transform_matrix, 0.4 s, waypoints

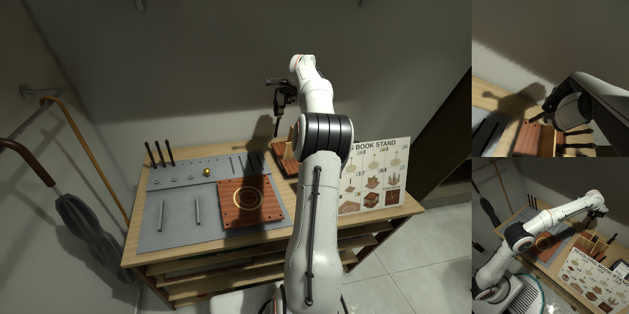R 829 -234 1067, 0 -1 -100, 98 -18 0, 3, tips 21 52 177, 34 76 178, 8 78 178, -14 61 80, -31 60 72. Base. Camera 24 139 1568, 72 -14 -67, -19 -98 0
matrix: 0.178 0.984 -0.001 0.829 0.984 -0.178 -0.006 -0.234 -0.006 0.000 -1.000 1.067; gripper: 0.003; thumb: 0.021 0.052 0.177; index: 0.034 0.076 0.178; middle: 0.008 0.078 0.178; ring: -0.014 0.061 0.080; little: -0.031 0.060 0.072
base: 0.000 0.000 0.000

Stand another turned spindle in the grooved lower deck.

matrix: 0.164 0.986 0.000 0.832 0.986 -0.164 -0.004 -0.234 -0.004 0.000 -1.000 1.047; gripper: 0.000; thumb: 0.022 0.063 0.174; index: 0.032 0.070 0.176; middle: 0.008 0.073 0.175; ring: -0.014 0.061 0.079
